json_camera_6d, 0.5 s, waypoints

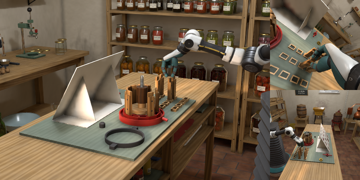R 178 -80 1914, -1 96 30, -90 -14 42, 15, tips 15 32 124, 24 62 125, 6 62 126, -10 40 66, -21 39 59. Base. Camera 639, 0 -96 -29
{"arm": {"position": [0.178, -0.080, 1.914], "rotation": [-0.441, 0.263, -0.858, -0.898, -0.135, 0.420], "gripper": 0.015, "thumb": [0.015, 0.032, 0.124], "index": [0.024, 0.062, 0.125], "middle": [0.006, 0.062, 0.126], "ring": [-0.010, 0.040, 0.066], "little": [-0.021, 0.039, 0.059]}, "base": [0.000, 0.000, 0.000]}

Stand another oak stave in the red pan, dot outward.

{"arm": {"position": [0.179, -0.055, 1.921], "rotation": [-0.441, 0.263, -0.858, -0.897, -0.135, 0.420], "gripper": 0.000, "thumb": [0.015, 0.040, 0.125], "index": [0.024, 0.053, 0.125], "middle": [0.006, 0.052, 0.126], "ring": [-0.010, 0.040, 0.066], "little": [-0.022, 0.039, 0.060]}, "base": [0.000, 0.000, 0.000]}
